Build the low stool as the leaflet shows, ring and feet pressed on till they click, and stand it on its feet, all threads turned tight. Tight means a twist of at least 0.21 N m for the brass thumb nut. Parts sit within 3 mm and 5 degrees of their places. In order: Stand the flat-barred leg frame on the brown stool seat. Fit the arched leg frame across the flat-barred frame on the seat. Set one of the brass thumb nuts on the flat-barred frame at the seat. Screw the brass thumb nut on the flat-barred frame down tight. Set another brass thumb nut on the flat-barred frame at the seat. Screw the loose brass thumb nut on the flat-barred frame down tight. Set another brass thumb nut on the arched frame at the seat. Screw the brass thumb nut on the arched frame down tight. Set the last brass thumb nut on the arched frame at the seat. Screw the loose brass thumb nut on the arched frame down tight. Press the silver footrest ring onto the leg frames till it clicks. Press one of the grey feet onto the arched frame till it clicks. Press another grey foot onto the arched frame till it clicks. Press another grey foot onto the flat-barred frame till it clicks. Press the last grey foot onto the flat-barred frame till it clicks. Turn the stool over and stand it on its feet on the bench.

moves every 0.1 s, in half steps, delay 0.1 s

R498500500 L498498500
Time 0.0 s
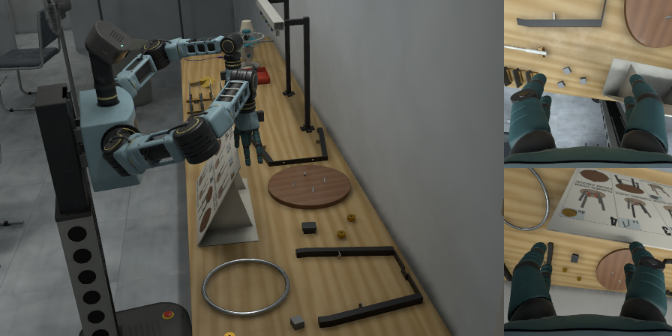C528 R488691638500600500472500596112t519434631i519566631m481566631r481434631e459648568 L475694753500600500528500404112t519566631i519434631m481434631r481566631e401651772

L484510502490502500500
L462526505472502497500
L432550515456502497500
R496498500 L405566524442502495500
L385574536446496495500
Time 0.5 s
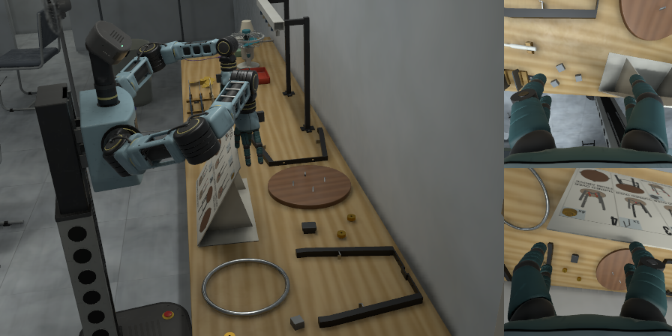C528 R489691637500600500472500596112t519434631i519566631m481566631r481434631e459648568 L470697753501599489527489404112t519566631i519434631m481434631r481566631e396654776

L375572543460490493500
L369562549484478496500
L365548553506468500500
L363530553526458509500
L363514551540452515500
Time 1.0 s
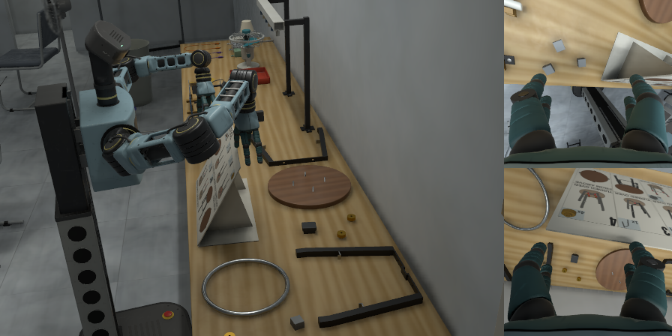C528 R488691638500600500472500596112t519434631i519566631m481566631r481434631e459648568 L444711763508595469537468413112t519566631i519434631m481434631r481566631e367668783

L375502543546452521500
L389496538546456521500
L419494526536466519500
L452496515
hold
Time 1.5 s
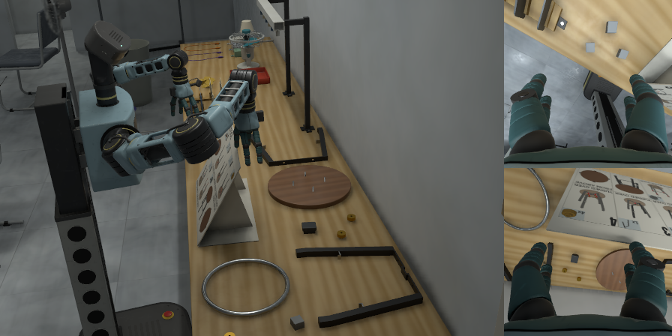C528 R488691638500600500472500596112t519434631i519566631m481566631r481434631e459648568 L422712771502600497563496423112t519566631i519434631m481434631r481566631e347675779

L492498502
hold
L498498498502500500500
L498498498
hold
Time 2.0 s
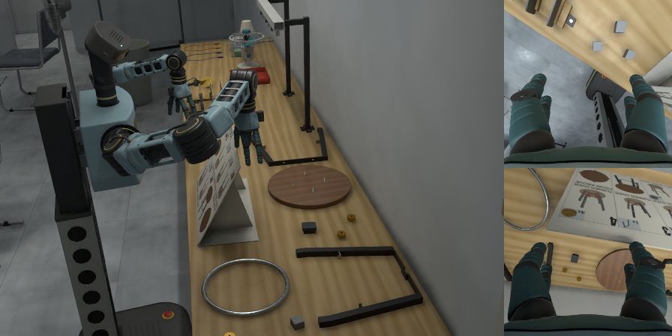C528 R488691638500600500472500596112t519434631i519566631m481566631r481434631e459648568 L421712772500600500565500424112t519566631i519434631m481434631r481566631e346675779

hold
L500500498500502500500
L504502496500506498500
L510506494498514494500
L518510492498522490500
L524514490496530486500
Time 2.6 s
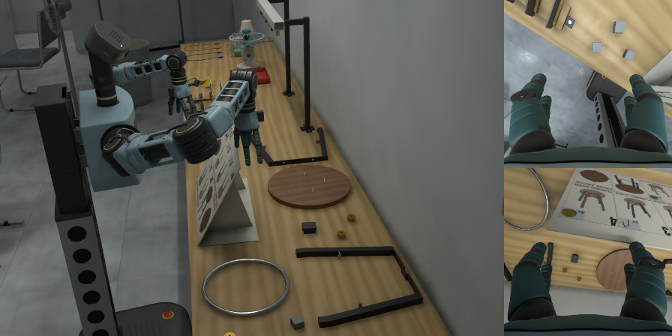C528 R488691638500600500472500596112t519434631i519566631m481566631r481434631e459648568 L421712772501600500563499422112t519566631i519434631m481434631r481566631e347675779

L532516489496540480500
L538520487498548476500
L544522485501558470500
L550522483503564466500
L556522481507572460500
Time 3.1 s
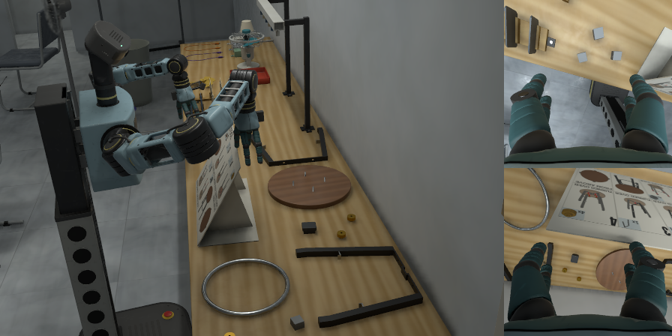C528 R488691638500600500472500596112t519434631i519566631m481566631r481434631e459648568 L429716770513599496539491408112t519566631i519434631m481434631r481566631e346675779

L560520481511578456500
L562518479517584450500
L564516479523588446500
L566510477531592441500
L566506477541594435500e486498494
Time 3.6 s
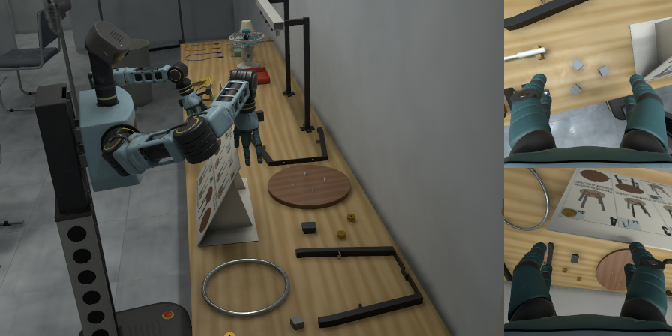C528 R488691638500600500472500596112t519434631i519566631m481566631r481434631e459648568 L441720766538592490483496402112t519566631i519434631m481434631r481566631e344675778

L566498479551594429500e484494494
L562492479560592425500e482490494
L556482481570588421500e484488494
L550474483582584418500
L542466485592576414500
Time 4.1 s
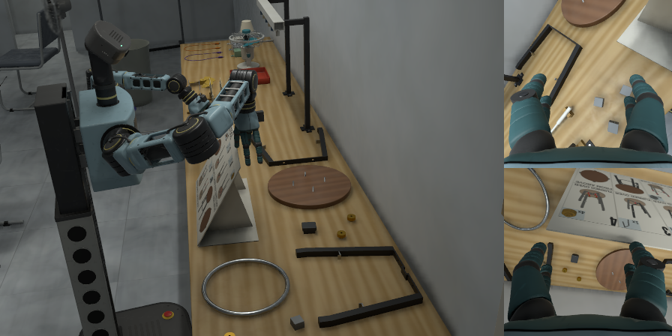C528 R488691638500600500472500596112t519434631i519566631m481566631r481434631e459648568 L455720762568571483437545437112t519566631i519434631m481434631r481566631e342674777

L532458487602568412500
L522450490612558410500
Re500498502 L512440496624546406500e486482494
L504414506642536399500e488482494
L496392508648530395500e488484494
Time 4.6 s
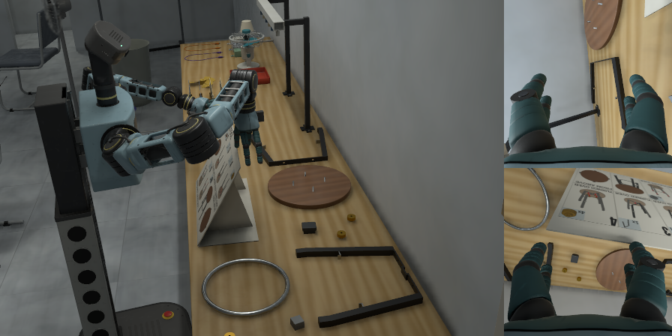C528 R488691638500600500472500596112t519434631i519566631m481566631r481434631e459648568 L463711760592534482469594516112t519566631i519434631m481434631r481566631e338673775

L488384500638530405500e488494496
L480398488620534422500e490502496
L474422475607538440500e490502496
Re500502500 L469450465601542454500e492506496
L463474451599548462500e496506500
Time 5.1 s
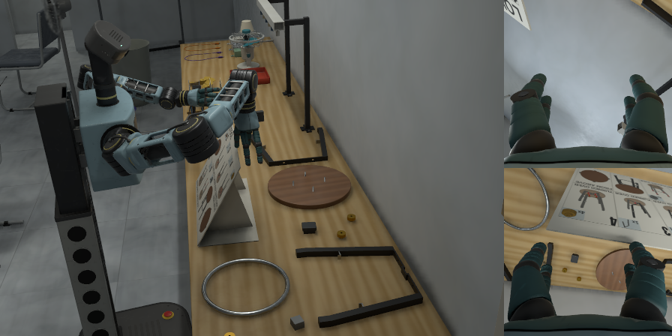C528 R488691638500600500472500596112t519434631i519566631m481566631r481434631e459648568 L461690759596493471529544585112t519566631i519434631m481434631r481566631e336671774

L453490429603558464500e500508502
Re502502502 L442506405607570464500e508510504
L426522390613586462500e516510506
L412544396617596466500e522510510
L404568422619598472500e530506515
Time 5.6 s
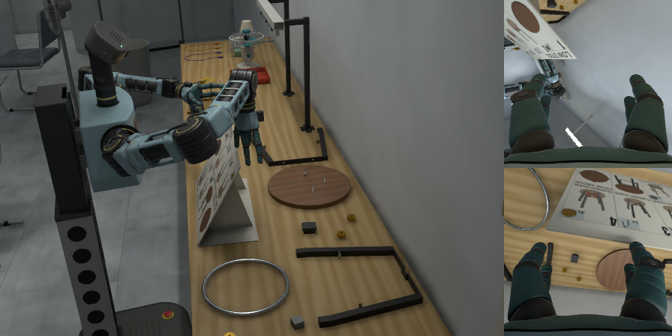C528 R488691638500600500472500596112t519434631i519566631m481566631r481434631e459648568 L451688744574504432565470570112t519566631i519434631m481434631r481566631e336673774

L405584462618594482500e530504515
L412592504614584490500e528506513
L423586542610572498500e528506513
L437574573606560504500e528502513
L448558591600550508500e526502511
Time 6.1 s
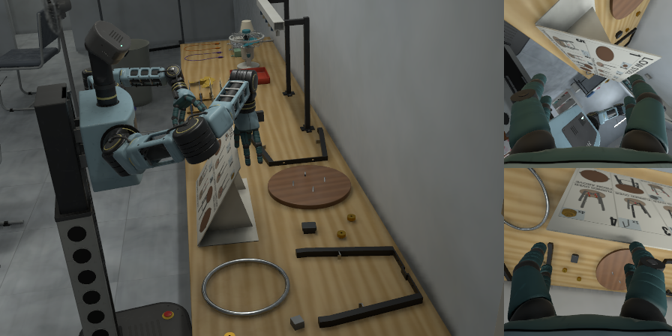C528 R488691638500600500472500596112t519434631i519566631m481566631r481434631e459648568 L432705736529558424577438482112t519566631i519434631m481434631r481566631e340674776

L460538603592540512500
L468522605584530514500
L474506601576522514500
L478496592566514511500
L482488578556510509500e514500504
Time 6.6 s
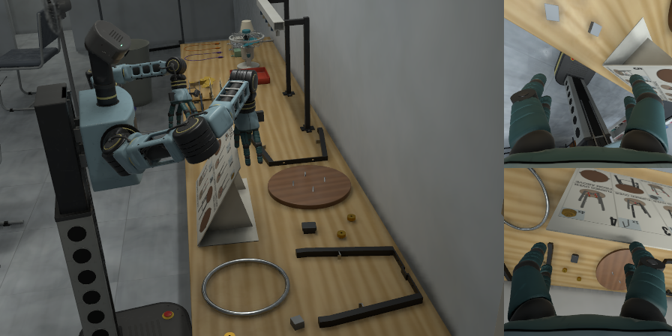C528 R488691638500600500472500596112t519434631i519566631m481566631r481434631e460648568 L423715757507594467568472432112t519566631i519434631m481434631r481566631e344674778

L487484564544506507500e512506502
L491484550534504507500
L493486534524502504500
L496492518
hold
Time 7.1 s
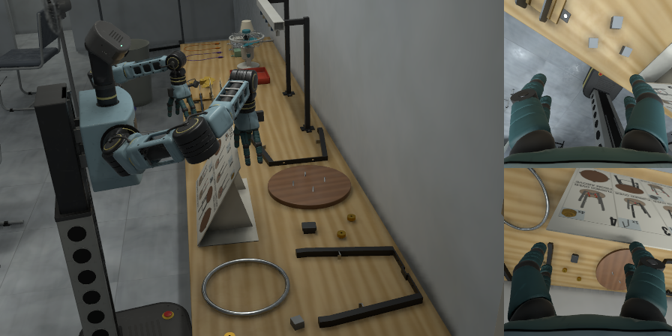C528 R488691638500600500472500596112t519434631i519566631m481566631r481434631e459648568 L420712771501600497565497424112t519566631i519434631m481434631r481566631e346674779

L498498500504500500500
hold
hold
hold
hold
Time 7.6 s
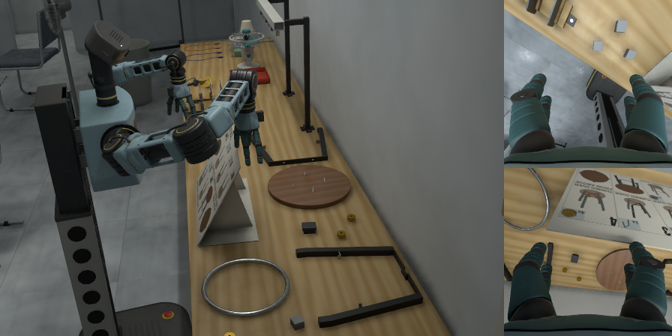C528 R488691638500600500472500596112t519434631i519566631m481566631r481434631e459648568 L420712772500600500565500424112t519566631i519434631m481434631r481566631e346674779

L498498498
L496498496
hold
hold
L498498498
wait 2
R532486517504496502500
R565474533506494502500
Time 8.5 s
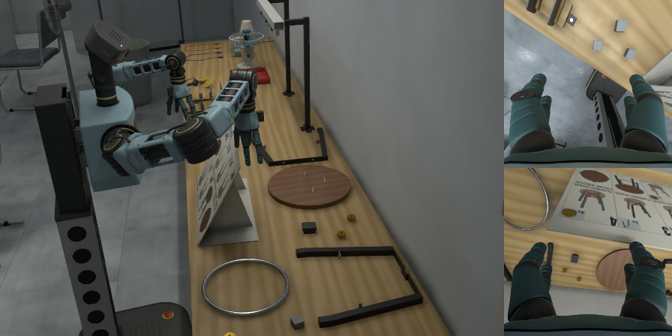C528 R488691638500600500472500596112t519434631i519566631m481566631r481434631e459648568 L420712772500600500565500424112t519566631i519434631m481434631r481566631e346674779

R591462550502498500500
R595460554498502498500
R569468541496504496500
hold
hold
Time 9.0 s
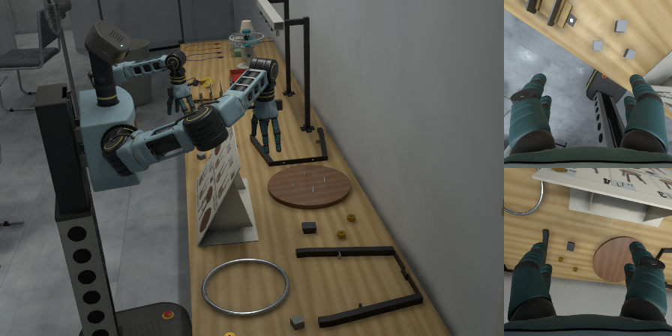C528 R503685646499600500471499596112t519434631i519566631m481566631r481434631e465646582 L420712772500600500565500424112t519566631i519434631m481434631r481566631e346674779

hold
hold
hold
hold
hold
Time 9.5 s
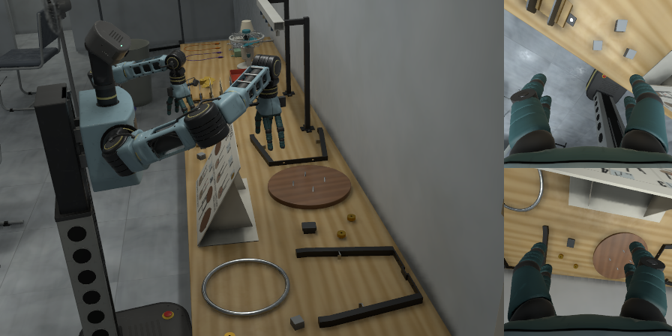C528 R505684647500600500471500596112t519434631i519566631m481566631r481434631e465645584 L420712772500600500565500424112t519566631i519434631m481434631r481566631e345674779

hold
R498498496
hold
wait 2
B503500499
B511501495
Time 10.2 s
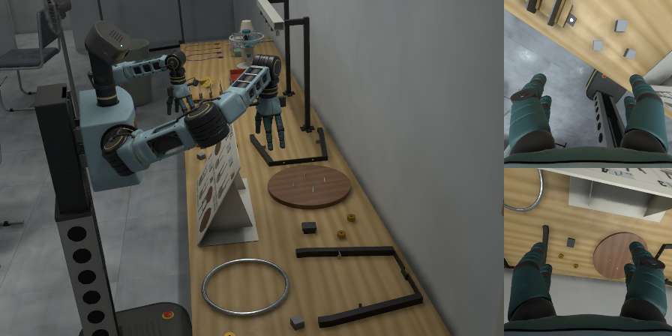C528 R505684647500600500471500596112t519434631i519566631m481566631r481434631e465645584 L420712772500600500565500424112t519566631i519434631m481434631r481566631e345674779

B522503490
B533505485
B543506482
B550506479
B553506477
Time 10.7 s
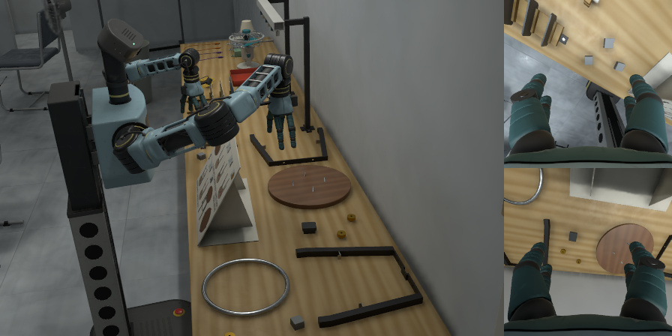C528 R516683647500600500475500597112t519434631i519566631m481566631r481434631e474645585 L436712775500600500562500422112t519566631i519434631m481434631r481566631e363674785

B554506476
B552506477
B546505480
B538505483
L494496497 B529504487
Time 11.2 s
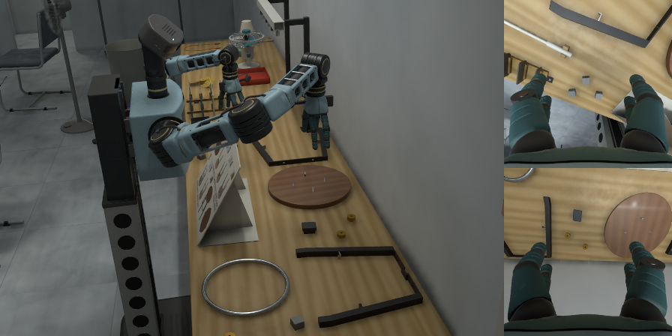C528 R542684645500600500483500599112t519434631i519566631m481566631r481434631e494645587 L473712780500600500555500417112t519566631i519434631m481434631r481566631e399674795

B518502492
hold
hold
hold
hold
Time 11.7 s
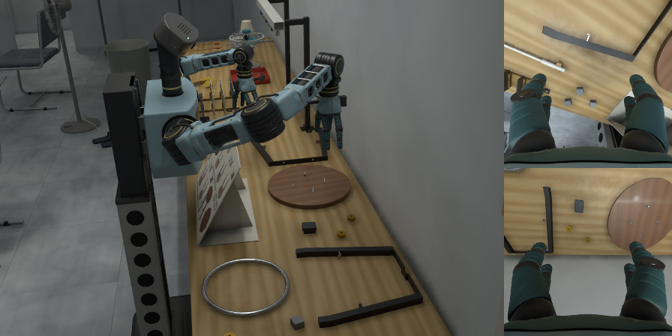C528 R549684644500600500486500599112t519434631i519566631m481566631r481434631e500645587 L483712780500600500553500415112t519566631i519434631m481434631r481566631e410674797

hold
hold
hold
hold
hold
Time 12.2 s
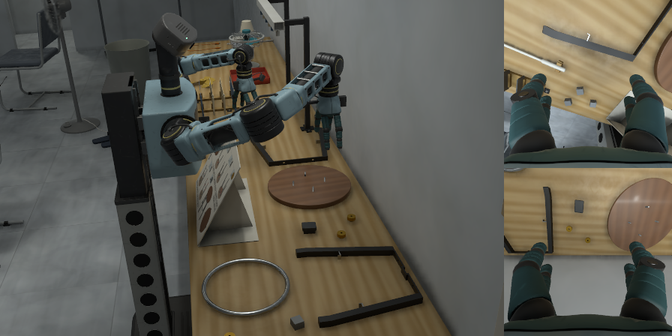C528 R549684644500600500486500599112t519434631i519566631m481566631r481434631e500645587 L483712780500600500553500415112t519566631i519434631m481434631r481566631e410674798

hold
hold
L517508474500504500500t500495500i500505500m500505500r500495500
L538516447500508500500
L558524416500512500500t500495500i500505500m500505500r500495500
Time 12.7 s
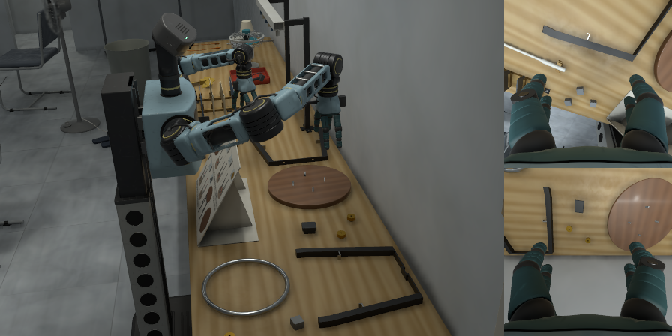C528 R549684644500600500486500599112t519434631i519566631m481566631r481434631e500645587 L483712779500600500553500415112t519565631i519435631m481435631r481565631e411674798

L574530398500514500500t500496500i500505500m500505500r500496500
L580534387500516500500t500488502i500518503m500518503r500482503
L584536382500518498500t500498500i500502500m500502500r500498500
L583538380500518498500t500487502i500520502m500520502r500479502
L583538380498518498500t500504499i500494498m500494498r500506498e641488468
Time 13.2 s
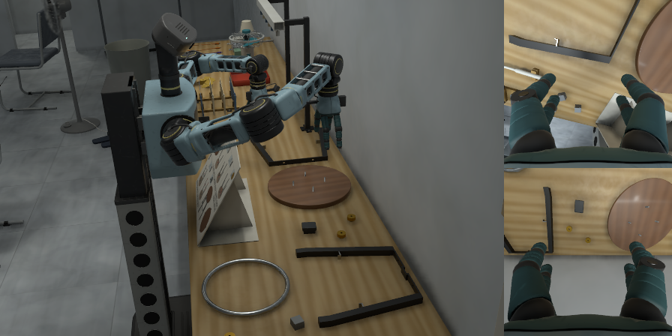C528 R549684644500600500486500599112t519434631i519566631m481566631r481434631e500645587 L498718761499600501545501410089t519554632i519448633m481448633r481552633e432670799

L583538380498516498500e641488454
L583538380498516498500t500508498
L584536382500518498500
L584536382500518498500
L586536382499518496500
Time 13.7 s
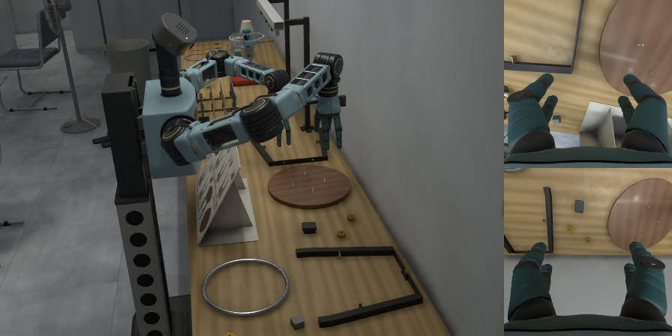C528 R549684644500600500486500599112t519434631i519566631m481566631r481434631e500645587 L515726738499600501534501406098t519558631i519443631m481443631r481557631e460668790

L586536382498518496500
L586536382498518496500
L582536385498516498500
L577534393500516498500
L565528407499514496500
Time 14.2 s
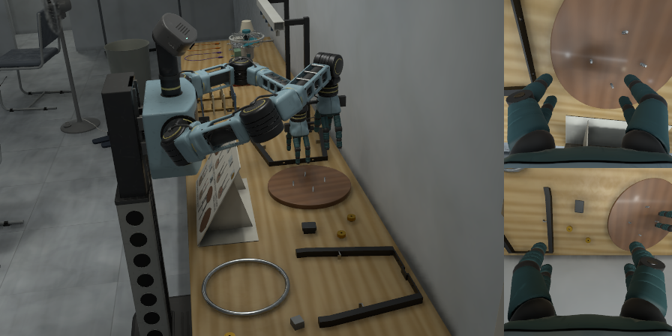C528 R549684644500600500486500599112t519434631i519566631m481566631r481434631e500645587 L532733715499600500522501402099t519558631i519443631m481443631r481558631e481671771

L544518436
hold
hold
hold
hold
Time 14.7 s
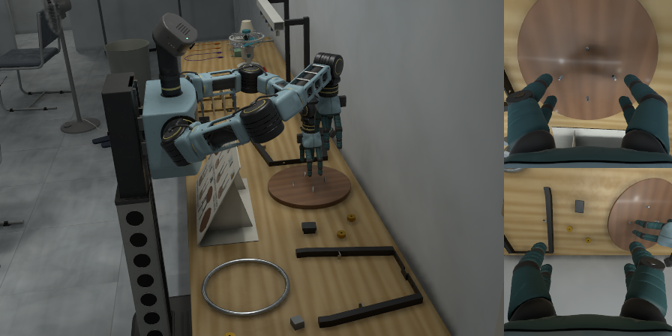C528 R549684643500600500486500599112t519434631i519566631m481566631r481434631e500645587 L541737702500600501516501401099t519558631i519443631m481443631r481558631e489673758

hold
hold
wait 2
L499498504
hold
hold
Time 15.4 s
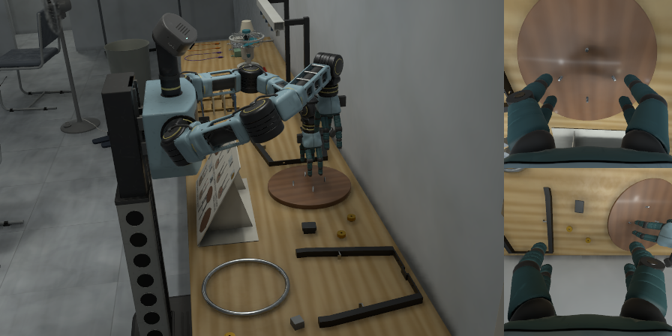C528 R549684644500600500486500599112t519434631i519566631m481566631r481434631e500645587 L541737703500600500516500401099t519558631i519443631m481443631r481558631e489673758

hold
hold
L494514501
L490532501e502506498
L488550502498498502500e500518498
L486556502
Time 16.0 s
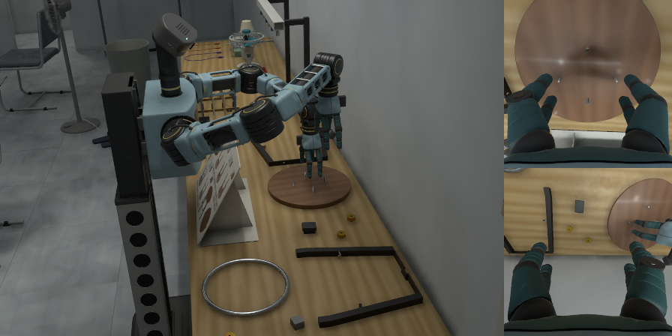C528 R549684644500600500486500599112t519434631i519566631m481566631r481434631e500645587 L540740703500600500516500401099t519558631i519443631m481443631r481558631e489674759

L488554502
L490550501
L494542501
L496532501
L496520501500506498500
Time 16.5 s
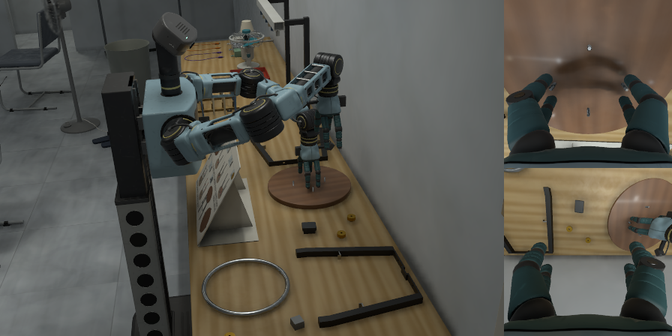C528 R549684644500600500486500599112t519434631i519566631m481566631r481434631e500645587 L539750703499600500517500401099t519558631i519443631m481443631r481558631e488678759

L494510501500514498500
L492502501500522500500
L490500501500526500500
L490498501500528500500
L490498499500530500500
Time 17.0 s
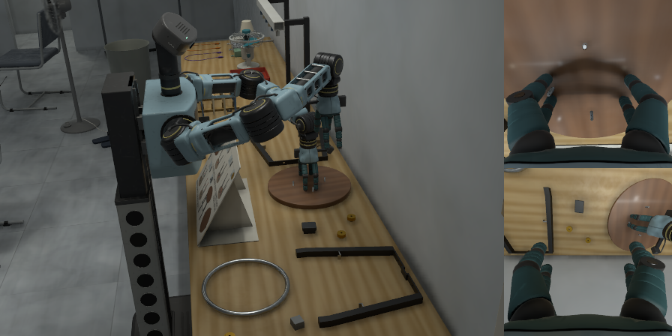C528 R549684644500600500486500599112t519434631i519566631m481566631r481434631e500645587 L538752703500600500506500400099t519558631i519443631m481443631r481558631e488679759

L488498500500532500500
L486498500500532500500
L484498500500532500500
L486500500500534500500t498500500
L486500500500534500500
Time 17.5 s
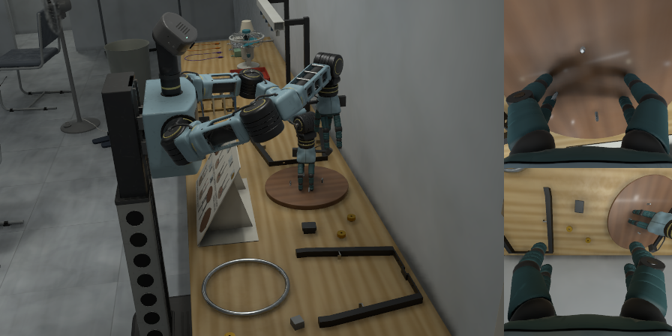C528 R549684644500600500486500599112t519434631i519566631m481566631r481434631e500645587 L536752703500600500486500401099t520558631i519443631m481441631r481558631e488679760

L486500500500534500500t497501500
L486498500500534500500
L486498500500534500500
L486498500500532500500
L488500500500526500500t498502499
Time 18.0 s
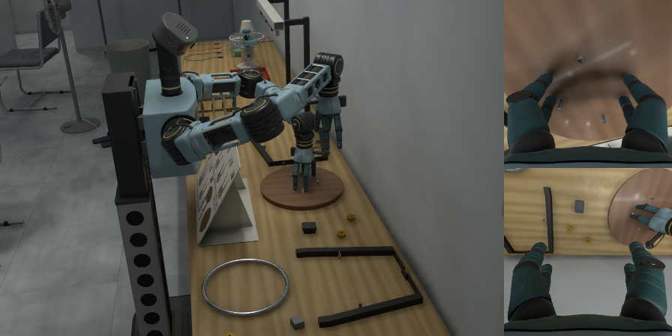C528 R549684644500600500486500599112t519434631i519566631m481566631r481434631e500645587 L535752703500600500465500406098t519557631i519443631m481442631r481558631e487679761

L490500501500518500500
Lt498503499
L494496501500498500500
L496488501500488500500
L496464501500484500500
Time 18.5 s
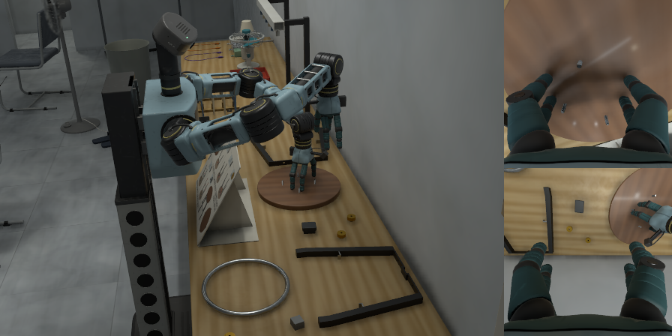C528 R549684644500600500486500599112t519434631i519566631m481566631r481434631e500645587 L534752703500600500458500409099t517558631i519443631m481442631r481558631e487679761

L498438500500486500500t500501500
L498420502t502499500
L500418500
L498440500
hold
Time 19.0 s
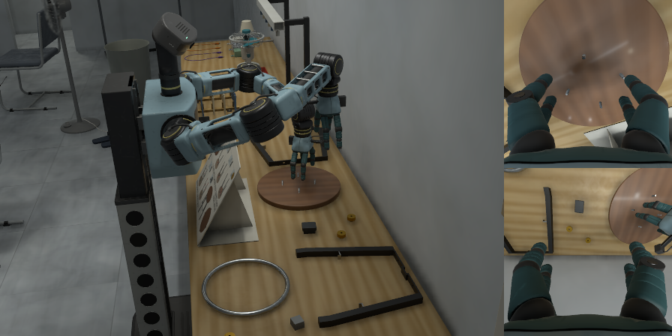C528 R549684644500600500486500599112t519434631i519566631m481566631r481434631e500645587 L534740703500600500465500406100t518558631i519443631m481442631r481558631e487674763

hold
hold
hold
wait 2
L492514499500486500500
L485530496500470500500
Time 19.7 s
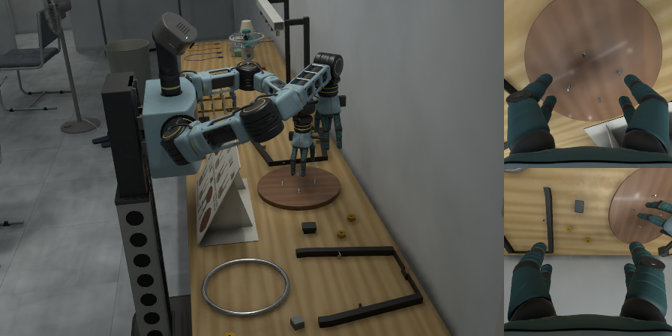C528 R549684644500600500486500599112t519434631i519566631m481566631r481434631e500645587 L534737703500600500465500406100t519558631i519443631m481442631r481558631e487672763

L477548493500454500500
L473556493500448498500
L477556493500458498500
L486552498500472500500
L492542499e503516492
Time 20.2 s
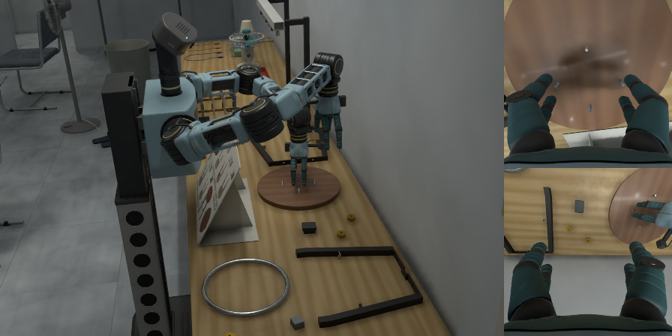C528 R549684644500600500486500599112t519434631i519566631m481566631r481434631e500645587 L530747702500600500493500400100t519558631i519443631m481442631r481558631e486676763

L496534501500496500500e503510494
L496520499500506498500
L498510500500514498500
L498502500500520500500
L498500500500526500500
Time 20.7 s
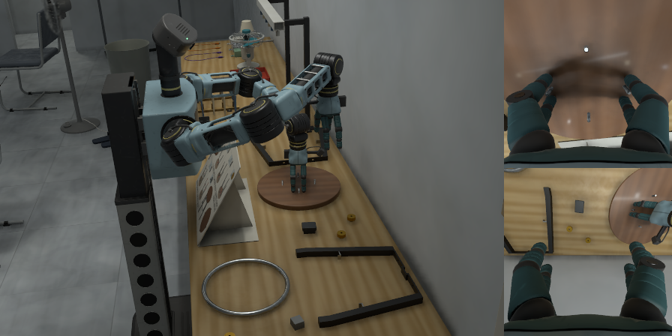C528 R549684644500600500486500599112t519434631i519566631m481566631r481434631e500645587 L529752702500600500492500400100t519558631i519443631m481442631r481558631e487678762

L498500500500528500500
L498498500500530500500
L498498500500530500500
L498498500500530500500
L498500500500532500500t499500501
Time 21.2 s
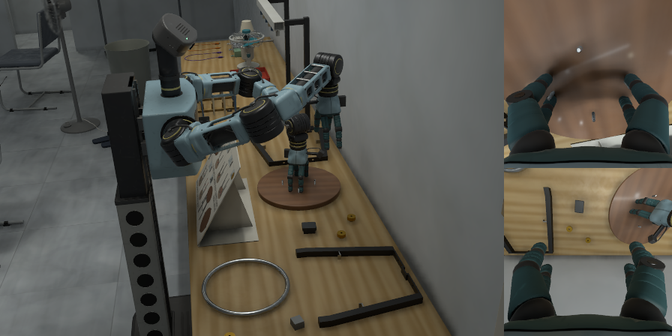C528 R549684644500600500486500599112t519434631i519566631m481566631r481434631e500645587 L529753702500600500474500403099t520558631i519443631m481442631r481558631e487678762

L498498500500534500500t498500501
L498498500500532500500
L498500500500528500500m500499500
L498500500500522500500t497499500
L498500500500514500500
